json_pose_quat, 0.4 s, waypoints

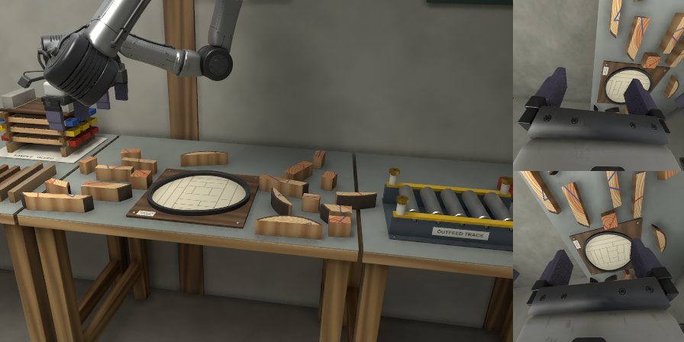R 360 30 1090, 0 0 -100, 0 -100 0, 94. L 360 239 1094, 0 0 -100, 0 -100 0, 94. Base. Camera -364 1220 1454, 21 -89 -40, -97 -24 2
{"right": {"position": [0.360, 0.030, 1.090], "rotation": [0.000, -1.000, 0.000, 0.000], "gripper": 0.094}, "left": {"position": [0.360, 0.239, 1.094], "rotation": [0.000, -1.000, 0.000, 0.000], "gripper": 0.094}, "base": [0.000, 0.000, 0.000]}

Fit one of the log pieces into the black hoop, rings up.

{"right": {"position": [0.360, 0.030, 1.091]}, "base": [0.008, 0.001, -0.147]}
